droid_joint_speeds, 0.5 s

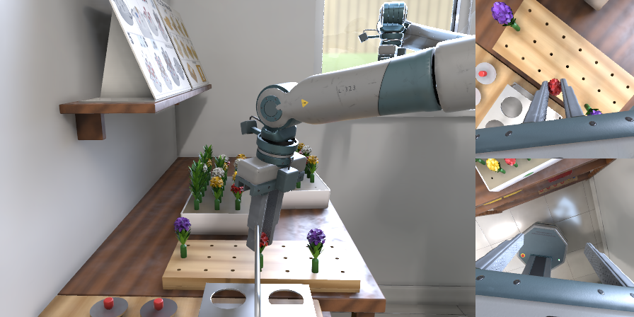R joints 107 28 -82 128 -69 93 -78, 412 -77 300, 0 0 -100, 0 -100 0, 128. L joints 100 88 -111 96 91 -67 -11, 500 643 90, 20 -6 -98, -30 -96 0, 25. Torso joints 660. Base. Camera 201 1231 401, 49 -84 -23, -86 -50 -1

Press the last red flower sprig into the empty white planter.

[0.00, 0.00, 0.00, 0.00, 0.00, 0.00, 0.00, 0.00, 0.03, -0.08, 0.17, 0.42, -0.11, -0.18, 0.54, 0.84, 0.000, 0.000, 0.000, 0.000]
